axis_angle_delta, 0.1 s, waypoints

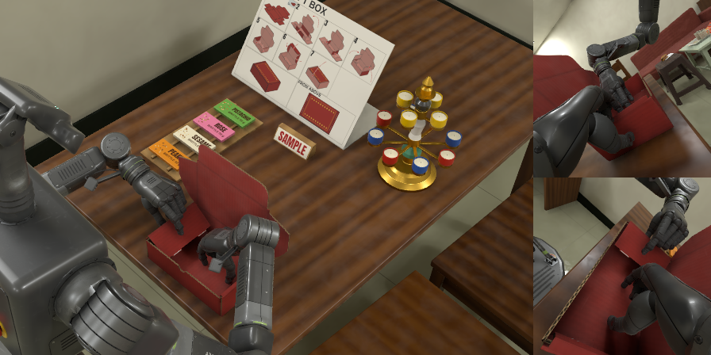R 403 -26 18, 1 -2 -100, -7 100 -2, 38, tips 16 10 124, 15 83 126, 7 44 74, -10 41 66, -22 39 60. L 388 107 53, 5 -55 -83, -6 83 -55, 23, tips 15 -21 124, 15 -73 125, 6 -44 68, -10 -40 63, -21 -39 57. Base. Camera -335 -858 1468, 51 48 -72, 72 -69 5

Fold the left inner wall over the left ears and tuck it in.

right position: -0.3 0.0 -1.2; rotation: -0.98 0.21 0.01 2.0; gripper: 4.4; thumb: 0.0 0.0 0.0; index: 0.0 1.4 -0.1; middle: 0.0 0.0 0.0; ring: 0.0 0.0 0.0; little: 0.0 0.0 0.0
left position: 0.0 0.1 -0.6; rotation: 0.99 0.13 0.00 6.4; gripper: 0.4; thumb: 0.0 -0.6 -0.1; index: 0.1 0.6 -0.1; middle: 0.0 0.1 0.4; ring: 0.0 0.0 0.0; little: 0.1 0.0 0.1
base: 0.0 0.0 0.0
